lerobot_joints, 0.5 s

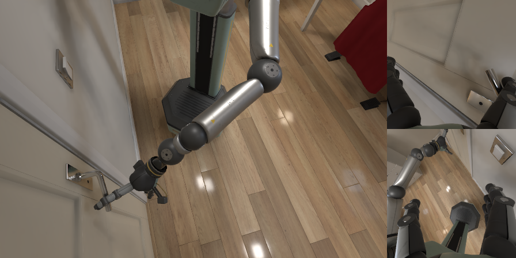R joints 148 40 -93 123 -66 32 -92, 426 -41 1271, 39 38 -84, 27 -92 -29, 126, tips 0 -75 145, 23 74 147, 0 74 147, -23 74 147. L joints 67 33 -71 61 -29 -10 -105, 853 187 895, 74 -34 -57, 53 -22 82, 126, tips 0 102 125, 23 -102 129, 0 -102 129, -23 -102 129. Torso joints 696. Camera 836 421 1590, -40 -21 -89, -49 87 1
{"right_j1.pos": 148.0, "right_j2.pos": 39.7, "right_j3.pos": -92.6, "right_j4.pos": 122.5, "right_j5.pos": -66.3, "right_j6.pos": 31.7, "right_j7.pos": -91.6, "right_grip.pos": 100, "right_thumb_x.pos": 0.0, "right_thumb_y.pos": -75.3, "right_thumb_z.pos": 145.1, "right_index_x.pos": 23.0, "right_index_y.pos": 73.6, "right_index_z.pos": 146.7, "right_middle_x.pos": 0.0, "right_middle_y.pos": 73.6, "right_middle_z.pos": 146.7, "right_ring_x.pos": -23.0, "right_ring_y.pos": 73.6, "right_ring_z.pos": 146.7, "left_j1.pos": 67.2, "left_j2.pos": 32.8, "left_j3.pos": -70.8, "left_j4.pos": 60.6, "left_j5.pos": -29.2, "left_j6.pos": -10.4, "left_j7.pos": -105.4, "left_grip.pos": 100, "left_thumb_x.pos": 0.0, "left_thumb_y.pos": 102.4, "left_thumb_z.pos": 124.6, "left_index_x.pos": 23.0, "left_index_y.pos": -101.6, "left_index_z.pos": 129.0, "left_middle_x.pos": 0.0, "left_middle_y.pos": -101.6, "left_middle_z.pos": 129.0, "left_ring_x.pos": -23.0, "left_ring_y.pos": -101.6, "left_ring_z.pos": 129.0, "t1.pos": 695.7}

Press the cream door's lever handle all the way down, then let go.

{"right_j1.pos": 148.0, "right_j2.pos": 39.8, "right_j3.pos": -92.6, "right_j4.pos": 122.5, "right_j5.pos": -66.4, "right_j6.pos": 31.8, "right_j7.pos": -91.7, "right_grip.pos": 100, "right_thumb_x.pos": 0.0, "right_thumb_y.pos": -75.3, "right_thumb_z.pos": 145.1, "right_index_x.pos": 23.0, "right_index_y.pos": 73.6, "right_index_z.pos": 146.8, "right_middle_x.pos": 0.0, "right_middle_y.pos": 73.6, "right_middle_z.pos": 146.8, "right_ring_x.pos": -23.0, "right_ring_y.pos": 73.6, "right_ring_z.pos": 146.8, "left_j1.pos": 71.9, "left_j2.pos": 33.3, "left_j3.pos": -70.3, "left_j4.pos": 61.0, "left_j5.pos": -35.2, "left_j6.pos": -10.9, "left_j7.pos": -104.5, "left_grip.pos": 100, "left_thumb_x.pos": 0.0, "left_thumb_y.pos": 101.0, "left_thumb_z.pos": 125.7, "left_index_x.pos": 23.0, "left_index_y.pos": -102.7, "left_index_z.pos": 128.9, "left_middle_x.pos": 0.0, "left_middle_y.pos": -102.7, "left_middle_z.pos": 128.9, "left_ring_x.pos": -23.0, "left_ring_y.pos": -102.7, "left_ring_z.pos": 128.9, "t1.pos": 695.7}
